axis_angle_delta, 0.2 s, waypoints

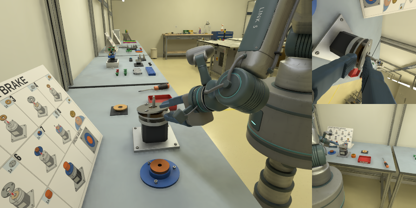R 508 287 146, 67 -60 -44, 34 -28 90, 18. Base. Camera 437 813 376, 18 -91 -38, -98 -19 0

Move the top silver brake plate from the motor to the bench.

position: 1.1 -1.0 -0.6; rotation: 0.84 -0.32 -0.44 0.2
base: 0.0 0.0 0.0
